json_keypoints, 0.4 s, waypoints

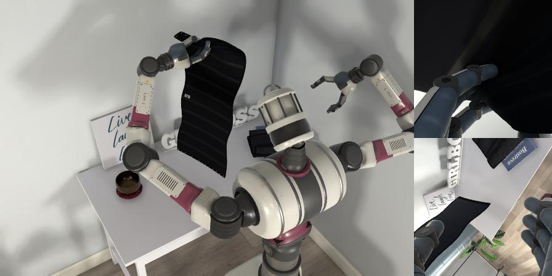R 378 -448 1233, 48 42 -76, -74 -26 -62, 98, tips 0 -59 146, 23 57 147, 0 57 147, -23 57 147. L 592 -20 1501, 1 -100 6, 42 6 90, 0, tips 0 6 143, 23 7 143, 0 -10 150, -23 12 141. Camera -673 724 2370, 64 -38 -67, -52 -85 -2
{"right": {"points": [319.9, -498.8, 1325.1, 421.9, -432.3, 1269.8, 334.1, -463.4, 1196.9], "thumb": [0.0, -59.0, 145.5], "index": [23.0, 57.0, 146.7], "middle": [0.0, 56.9, 146.9], "ring": [-23.0, 56.8, 147.1]}, "left": {"points": [590.1, 99.6, 1493.8, 595.8, -19.6, 1509.8, 587.3, -20.8, 1491.8], "thumb": [0.0, 6.4, 143.3], "index": [23.0, 7.4, 142.8], "middle": [0.0, -9.6, 149.8], "ring": [-23.0, 11.8, 140.5]}}

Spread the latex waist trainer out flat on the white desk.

{"right": {"points": [319.5, -498.9, 1325.2, 421.7, -432.2, 1270.1, 333.4, -463.5, 1196.8], "thumb": [0.0, -59.4, 145.4], "index": [23.0, 57.4, 146.7], "middle": [0.0, 57.3, 146.9], "ring": [-23.0, 57.2, 147.0]}, "left": {"points": [589.7, 99.6, 1494.4, 595.4, -19.6, 1510.6, 586.9, -20.8, 1492.5], "thumb": [0.0, -12.5, 131.7], "index": [23.0, 12.0, 140.4], "middle": [0.0, 12.4, 139.8], "ring": [-23.0, 12.0, 140.4]}}
